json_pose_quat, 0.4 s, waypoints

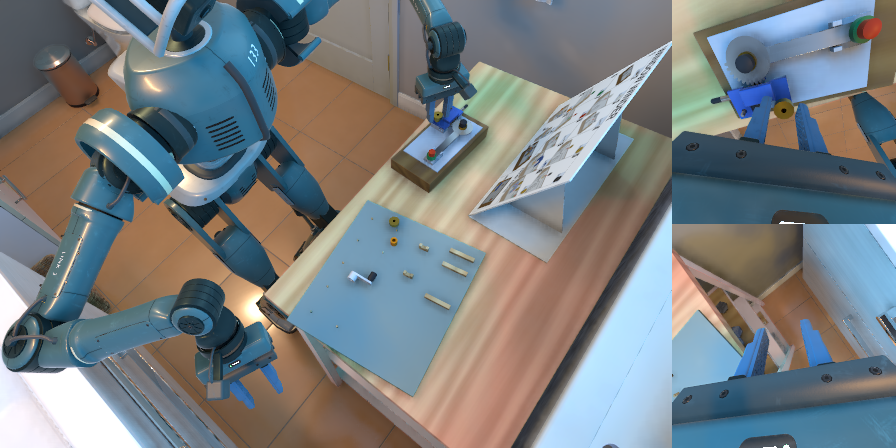R 434 -380 160, 41 -19 -89, -49 -87 -4, 41. L 360 361 84, 0 0 -100, -60 -80 0, 31. Base. Camera 676 -365 894, -37 36 -86, 82 57 -12
{"right": {"position": [0.434, -0.380, 0.160], "rotation": [0.039, 0.940, -0.250, 0.228], "gripper": 0.041}, "left": {"position": [0.360, 0.361, 0.084], "rotation": [0.001, 0.948, -0.319, -0.002], "gripper": 0.031}, "base": [0.000, 0.000, 0.000]}

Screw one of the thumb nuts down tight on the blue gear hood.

{"right": {"position": [0.434, -0.380, 0.159]}, "left": {"position": [0.361, 0.361, 0.084], "rotation": [-0.001, 0.992, 0.129, -0.003]}}
